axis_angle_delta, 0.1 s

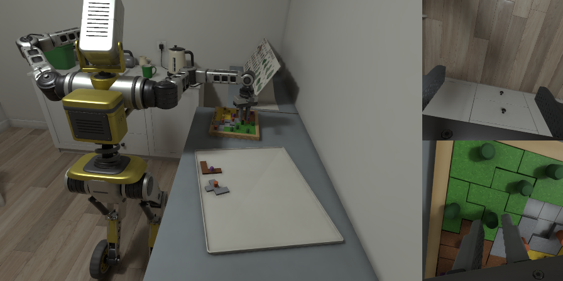R 309 -547 62, 0 0 -100, -44 90 0, 22. L 469 254 195, 0 0 -100, 0 100 0, 110. Base. Camera -833 -462 644, 84 5 -54, 9 -99 4

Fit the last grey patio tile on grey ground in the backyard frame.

right position: -2.6 0.2 1.2; rotation: 0.02 0.05 1.00 5.2
left position: 0.0 0.0 0.0
base: 0.0 0.0 0.0
